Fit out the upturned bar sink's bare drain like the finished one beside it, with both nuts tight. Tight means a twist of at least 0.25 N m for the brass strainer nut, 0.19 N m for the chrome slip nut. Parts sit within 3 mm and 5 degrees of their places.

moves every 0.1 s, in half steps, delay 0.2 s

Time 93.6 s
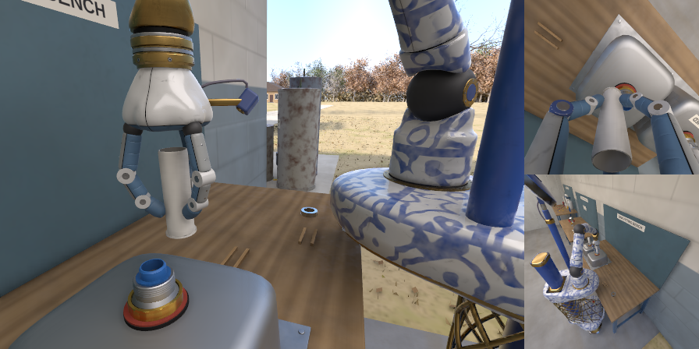C516 R472532320501600501492501400026t500479646i518511646m482511646e535435356

R492496480499490502500
R498498495
hold
hold
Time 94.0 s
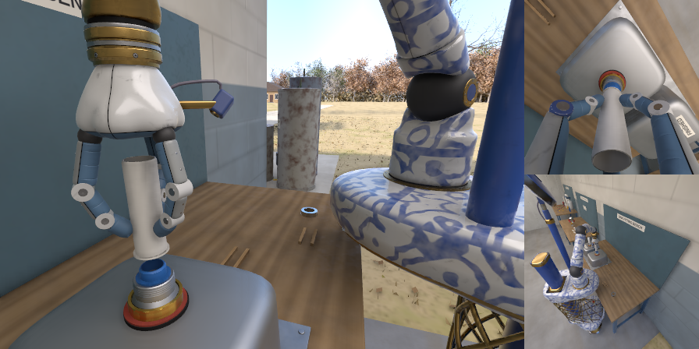C516 R469531315500600501501501400026t500479646i518511646m482511646e533437354

hold
R500504500
R500508500
R500510500497500501500
R500510500
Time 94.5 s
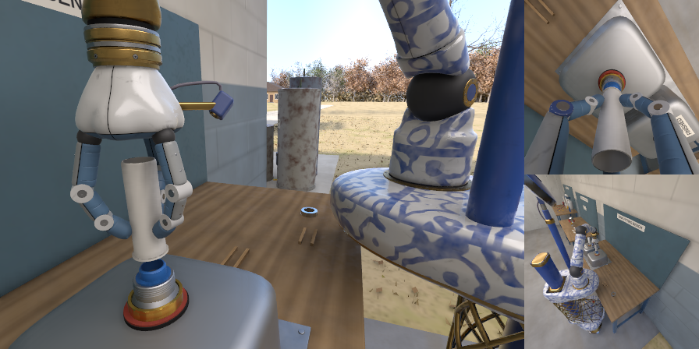C516 R469533315500600501501501400026t500479646i518511646m482511646e532438354

R500512500
R502512501
R502512501
R500510500
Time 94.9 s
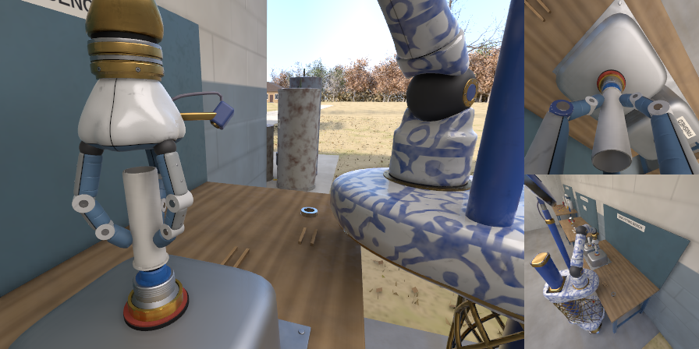C516 R469535315500600499501499400026t500479646i518511646m482511646e532438354

R500510500
R500510500
R500512500
R500512500
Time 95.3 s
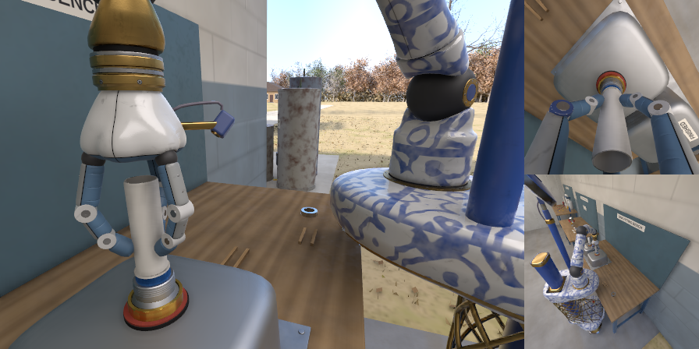C516 R469538315500600499501499400026t500479646i518511646m482511646e531439354

R500510500
R500500500
hold
R500500500
hold
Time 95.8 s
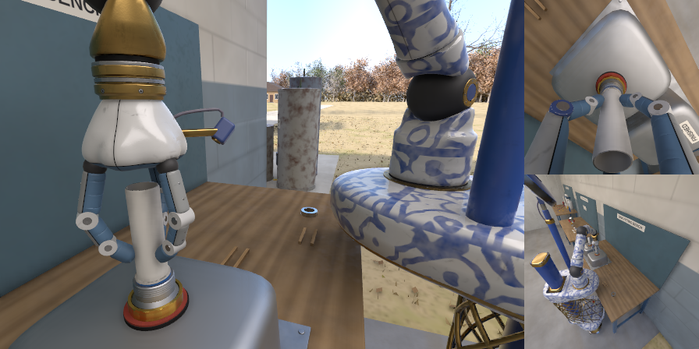C516 R469538315500600499501499400026t500479646i518511646m482511646e531439354

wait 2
Rt500513494i481491490m519490490
Rt500506498i491496496m509495496
Rt500499500i500500501m500500501
Ri501500500m499500500
Rt500499500i501500500m499501500
Rt500498499i501501499m499501499
Rt500499500
Rt500499500
Ri501500500
R500490500t500494500i506503500m494503500
R500474500500502500500t500487501i511506501m489506501
R500454500t500486501i512507501m487507501
